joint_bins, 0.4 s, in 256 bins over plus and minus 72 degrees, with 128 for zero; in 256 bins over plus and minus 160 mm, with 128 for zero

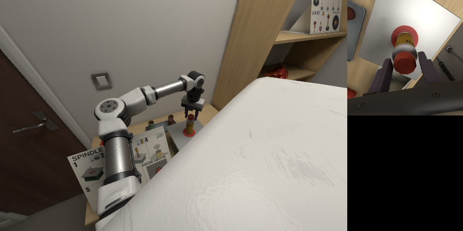R joints 18 101 87 89 79 93 -35, 488 -498 261, -1 -1 -100, -95 -30 1, 45. Torso joints 686. Base. Camera 227 -62 705, 51 -56 -66, -74 -67 0

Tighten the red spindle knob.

128 133 133 128 123 123 47 103 128 128 128 128
